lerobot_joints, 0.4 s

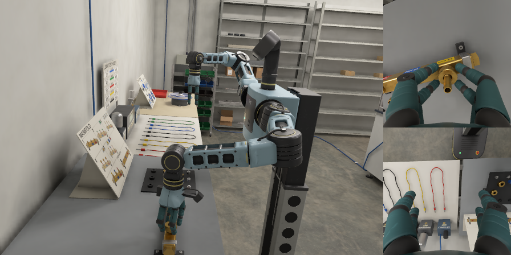R joints -3 119 23 120 -56 90 127, 363 -305 300, 0 0 -100, 0 100 0, 112, tips 19 -66 131, 19 66 131, -19 66 131, -19 -66 131. L joints 97 86 -107 94 -91 79 82, 419 492 79, 0 0 -100, 28 96 0, 29, tips 18 22 131, 19 -23 131, -19 -23 131, -19 23 131. Torso joints 753. Base. Camera 396 1271 639, -2 -95 -30, -100 0 7
{"right_j1.pos": -3.3, "right_j2.pos": 119.0, "right_j3.pos": 23.2, "right_j4.pos": 120.0, "right_j5.pos": -55.6, "right_j6.pos": 90.5, "right_j7.pos": 127.2, "right_grip.pos": 100, "right_thumb_x.pos": 18.6, "right_thumb_y.pos": -65.9, "right_thumb_z.pos": 131.2, "right_index_x.pos": 18.6, "right_index_y.pos": 65.7, "right_index_z.pos": 131.2, "right_middle_x.pos": -18.6, "right_middle_y.pos": 65.7, "right_middle_z.pos": 131.2, "right_ring_x.pos": -18.6, "right_ring_y.pos": -65.7, "right_ring_z.pos": 131.2, "left_j1.pos": 96.5, "left_j2.pos": 85.8, "left_j3.pos": -107.4, "left_j4.pos": 94.5, "left_j5.pos": -90.6, "left_j6.pos": 79.0, "left_j7.pos": 82.1, "left_grip.pos": 26, "left_thumb_x.pos": 18.4, "left_thumb_y.pos": 22.3, "left_thumb_z.pos": 131.1, "left_index_x.pos": 18.6, "left_index_y.pos": -23.1, "left_index_z.pos": 130.9, "left_middle_x.pos": -18.6, "left_middle_y.pos": -22.8, "left_middle_z.pos": 131.0, "left_ring_x.pos": -18.6, "left_ring_y.pos": 22.8, "left_ring_z.pos": 130.9, "t1.pos": 752.9, "forward.pos": 0.0, "left.pos": 0.0, "turn_left.pos": 0.0}

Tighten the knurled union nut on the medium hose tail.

{"right_j1.pos": -3.3, "right_j2.pos": 119.0, "right_j3.pos": 23.2, "right_j4.pos": 120.0, "right_j5.pos": -55.6, "right_j6.pos": 90.5, "right_j7.pos": 127.1, "right_grip.pos": 100, "right_thumb_x.pos": 18.6, "right_thumb_y.pos": -65.8, "right_thumb_z.pos": 131.2, "right_index_x.pos": 18.6, "right_index_y.pos": 65.7, "right_index_z.pos": 131.2, "right_middle_x.pos": -18.6, "right_middle_y.pos": 65.7, "right_middle_z.pos": 131.2, "right_ring_x.pos": -18.6, "right_ring_y.pos": -65.7, "right_ring_z.pos": 131.2, "left_j1.pos": 93.6, "left_j2.pos": 85.9, "left_j3.pos": -104.3, "left_j4.pos": 94.3, "left_j5.pos": -90.6, "left_j6.pos": 79.2, "left_j7.pos": 141.9, "left_grip.pos": 18, "left_thumb_x.pos": 18.4, "left_thumb_y.pos": 17.8, "left_thumb_z.pos": 130.6, "left_index_x.pos": 18.6, "left_index_y.pos": -18.1, "left_index_z.pos": 130.4, "left_middle_x.pos": -18.6, "left_middle_y.pos": -17.3, "left_middle_z.pos": 130.5, "left_ring_x.pos": -18.6, "left_ring_y.pos": 17.8, "left_ring_z.pos": 130.4, "t1.pos": 752.9, "forward.pos": -0.1, "left.pos": -0.1, "turn_left.pos": 0.0}
